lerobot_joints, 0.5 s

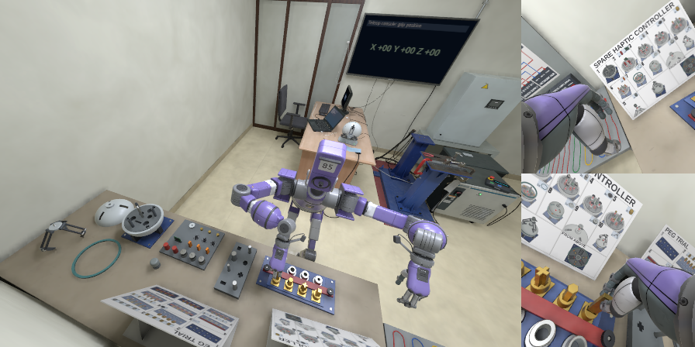R joints 145 41 -95 114 68 -81 78, 561 -99 118, 2 0 -100, 100 -5 2, 5, tips 15 37 124, 24 56 125, 6 57 125, -11 43 56. L joints 150 71 -78 100 86 -90 28, 530 354 243, 0 0 -100, -100 0 0, 50, tips 15 -14 124, 24 -80 125, 6 -79 125, -10 -40 66. Torso joints 255. Base. Camera 961 -102 1000, -75 -21 -63, -31 95 6
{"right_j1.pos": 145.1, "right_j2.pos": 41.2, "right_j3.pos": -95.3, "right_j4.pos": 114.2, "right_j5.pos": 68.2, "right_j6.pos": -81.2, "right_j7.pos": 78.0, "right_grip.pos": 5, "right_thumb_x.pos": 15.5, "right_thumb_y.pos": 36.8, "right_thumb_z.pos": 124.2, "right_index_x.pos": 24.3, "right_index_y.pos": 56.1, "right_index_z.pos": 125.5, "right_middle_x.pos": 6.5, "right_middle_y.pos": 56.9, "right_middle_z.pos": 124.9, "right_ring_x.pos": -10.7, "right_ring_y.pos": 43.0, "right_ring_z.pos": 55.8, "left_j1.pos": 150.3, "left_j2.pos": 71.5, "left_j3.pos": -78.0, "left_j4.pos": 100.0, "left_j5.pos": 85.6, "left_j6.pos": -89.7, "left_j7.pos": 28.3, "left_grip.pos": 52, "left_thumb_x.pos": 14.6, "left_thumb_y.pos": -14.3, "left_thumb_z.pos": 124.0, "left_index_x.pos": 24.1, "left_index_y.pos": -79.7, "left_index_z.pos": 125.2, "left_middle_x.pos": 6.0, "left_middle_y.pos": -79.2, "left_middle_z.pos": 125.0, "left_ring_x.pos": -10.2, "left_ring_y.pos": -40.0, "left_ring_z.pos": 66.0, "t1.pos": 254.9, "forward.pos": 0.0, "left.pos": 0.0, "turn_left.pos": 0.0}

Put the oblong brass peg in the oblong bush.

{"right_j1.pos": 144.3, "right_j2.pos": 41.3, "right_j3.pos": -95.6, "right_j4.pos": 114.6, "right_j5.pos": 67.2, "right_j6.pos": -80.8, "right_j7.pos": 78.6, "right_grip.pos": 0, "right_thumb_x.pos": 18.2, "right_thumb_y.pos": 56.7, "right_thumb_z.pos": 116.8, "right_index_x.pos": 21.7, "right_index_y.pos": 45.9, "right_index_z.pos": 121.3, "right_middle_x.pos": 5.7, "right_middle_y.pos": 47.4, "right_middle_z.pos": 120.3, "right_ring_x.pos": -10.7, "right_ring_y.pos": 43.1, "right_ring_z.pos": 55.8, "left_j1.pos": 150.3, "left_j2.pos": 71.5, "left_j3.pos": -78.0, "left_j4.pos": 100.0, "left_j5.pos": 85.6, "left_j6.pos": -89.7, "left_j7.pos": 28.3, "left_grip.pos": 52, "left_thumb_x.pos": 14.7, "left_thumb_y.pos": -14.2, "left_thumb_z.pos": 124.0, "left_index_x.pos": 24.1, "left_index_y.pos": -79.7, "left_index_z.pos": 125.2, "left_middle_x.pos": 6.0, "left_middle_y.pos": -79.9, "left_middle_z.pos": 125.0, "left_ring_x.pos": -10.2, "left_ring_y.pos": -39.7, "left_ring_z.pos": 65.7, "t1.pos": 254.9, "forward.pos": 0.2, "left.pos": 0.1, "turn_left.pos": 0.0}
